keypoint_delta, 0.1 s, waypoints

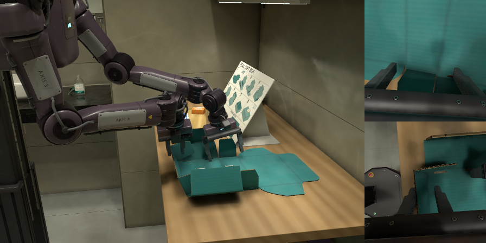R -35 490 1049, 1 94 34, 99 -6 13, 35. L 143 530 1105, 21 98 2, -97 21 -14, 109. Base. Camera 556, -1 34 94, 100 3 0

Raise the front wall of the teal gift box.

R512498499521499503483500499 L496509500500503499508496501 B500500500
